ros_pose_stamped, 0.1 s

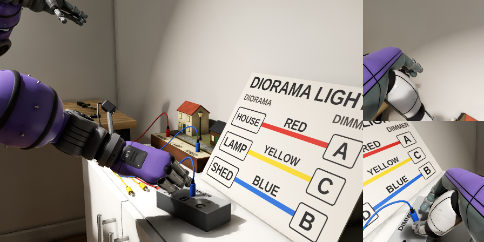R 521 -537 877, 72 18 -67, 33 -94 10, 10, tips 15 29 124, 16 65 125, 7 43 74, -10 40 66. L 517 139 1211, 59 -54 -60, -74 -66 -13, 96, tips 15 12 123, 21 -106 124, 4 -106 125, -13 -107 122. Base. Camera 163 -1159 1159, 49 84 -22, 86 -51 0
right_pose: {position: {x: 0.5208, y: -0.5373, z: 0.8769}, orientation: {x: -0.897, y: -0.172, z: -0.406, w: 0.025}}
right_gripper: {position: 0.0099}
right_thumb: {thumb_x: 0.0154, thumb_y: 0.0292, thumb_z: 0.1245}
right_index: {index_x: 0.0156, index_y: 0.0650, index_z: 0.1251}
right_middle: {middle_x: 0.0065, middle_y: 0.0433, middle_z: 0.0736}
right_ring: {ring_x: -0.0098, ring_y: 0.0405, ring_z: 0.0659}
left_pose: {position: {x: 0.5173, y: 0.1388, z: 1.2111}, orientation: {x: 0.805, y: -0.391, z: 0.427, w: 0.129}}
left_gripper: {position: 0.0960}
left_thumb: {thumb_x: 0.0151, thumb_y: 0.0120, thumb_z: 0.1231}
left_index: {index_x: 0.0211, index_y: -0.1056, index_z: 0.1242}
left_middle: {middle_x: 0.0040, middle_y: -0.1062, middle_z: 0.1253}
left_ring: {ring_x: -0.0126, ring_y: -0.1069, ring_z: 0.1215}
base: {forward: 0.0000, left: 0.0000, turn_left: 0.000}

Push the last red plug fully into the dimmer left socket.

right_pose: {position: {x: 0.5136, y: -0.5275, z: 0.8853}, orientation: {x: -0.903, y: -0.236, z: -0.358, w: -0.002}}
right_gripper: {position: 0.0092}
right_thumb: {thumb_x: 0.0154, thumb_y: 0.0294, thumb_z: 0.1244}
right_index: {index_x: 0.0151, index_y: 0.0653, index_z: 0.1253}
right_middle: {middle_x: 0.0065, middle_y: 0.0433, middle_z: 0.0741}
right_ring: {ring_x: -0.0098, ring_y: 0.0405, ring_z: 0.0656}
left_pose: {position: {x: 0.5173, y: 0.1389, z: 1.2110}, orientation: {x: 0.805, y: -0.391, z: 0.427, w: 0.128}}
base: {forward: 0.0001, left: -0.0002, turn_left: 0.000}
